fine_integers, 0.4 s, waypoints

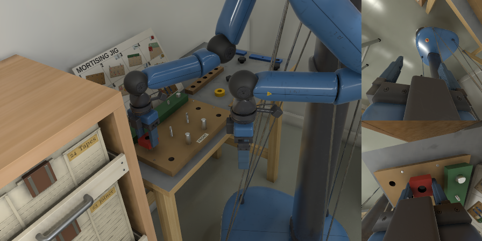R 460 96 869, 0 0 -100, 87 -49 0, 49. L 139 216 925, 0 0 -100, 0 -100 0, 94. Base. Camera 137 976 1596, 18 -79 -58, -98 -15 -11
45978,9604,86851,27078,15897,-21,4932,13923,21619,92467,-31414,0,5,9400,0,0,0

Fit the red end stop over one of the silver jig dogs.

45990,9611,85818,27078,15898,-11,3865,13938,21629,92485,-31414,0,3,9400,15,-15,-1
